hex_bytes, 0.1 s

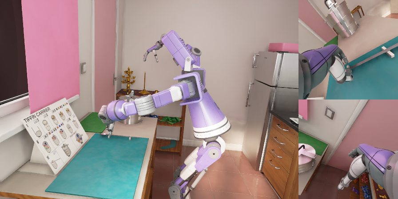R 21 144 1958, 0 100 0, -95 0 31, 96, tips 15 -12 123, 21 106 124, 4 106 125, -13 107 122. L -219 592 1367, 0 100 10, -1 10 -99, 10, tips 17 -29 106, 18 -65 108, 6 -43 74, -10 -40 66. Base. Camera 623, 1 24 97, 100 -6 0

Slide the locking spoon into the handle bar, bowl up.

800800800800800800000800800800800800800800800800800800800808808820800800800E60800800800800800800800800800800800800800800800
